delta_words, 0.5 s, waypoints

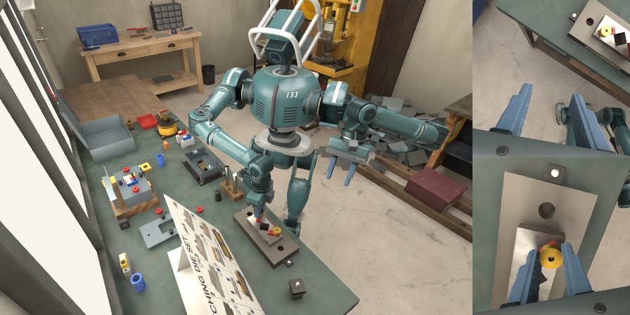R 63 715 611, 0 100 0, 50 0 86, 25. L 296 537 583, -18 95 -24, -80 0 60, 44. Base. Camera 788, -2 61 79, 100 3 0

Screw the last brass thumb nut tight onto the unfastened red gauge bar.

R right 0 ccw 31 open 15 L right 0 B500500500
